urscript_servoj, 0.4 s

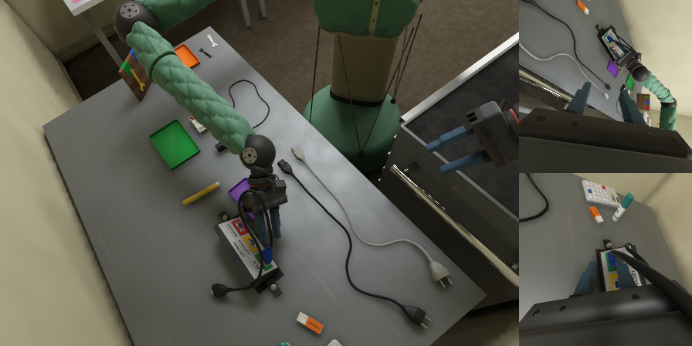R joints 91 37 -104 102 -143 43 -157, 925 -39 89, 74 34 -59, 67 -46 58, 34. L joints 101 74 -95 119 116 -42 34, 718 272 271, 37 -73 -58, -22 -67 71, 52. Torso joints 582. Camera 1122 139 885, -39 -29 -87, -35 93 -16
servoj([1.5904, 0.6431, -1.8112, 1.7809, -2.5009, 0.7483, -2.7318]) # right
rq_move(176) # right
servoj([1.7575, 1.2870, -1.6494, 2.0833, 2.0326, -0.7285, 0.5858]) # left
rq_move(135) # left
set_torso([0.582])

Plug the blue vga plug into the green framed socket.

servoj([1.5605, 0.6450, -1.7842, 1.9359, -2.5992, 0.8864, -2.6226]) # right
servoj([1.7576, 1.2876, -1.6487, 2.0854, 2.0314, -0.7284, 0.5867]) # left
